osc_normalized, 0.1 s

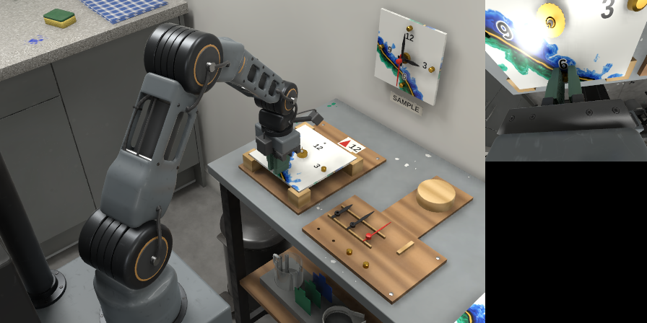R 505 121 908, 0 0 -100, -5 -100 0, 11. Camera -171 -634 1747, 47 62 -63, 76 -64 -6

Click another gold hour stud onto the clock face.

[0.000, 0.000, 0.000, 0.000, 0.000, 0.000, 0.51]
